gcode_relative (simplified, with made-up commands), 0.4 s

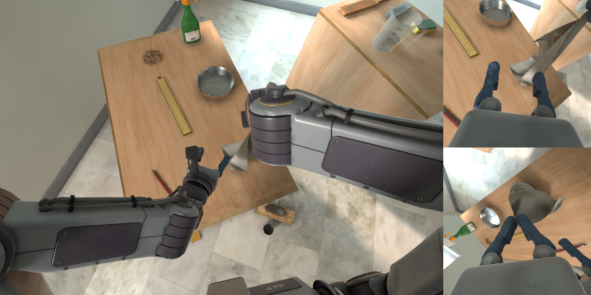R 418 -149 1100, 36 -21 -91, -93 6 -38, 1. L 372 -17 1033, 74 -42 -53, -49 -87 0, 56. Base. Camera 215 -11 1503, 36 -7 -93, -19 -98 0

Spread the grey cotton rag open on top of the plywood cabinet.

T1 G91 G1 X50.5 Y30.3 Z62.0 A4.9 B-9.4 C-16.0 S0.4
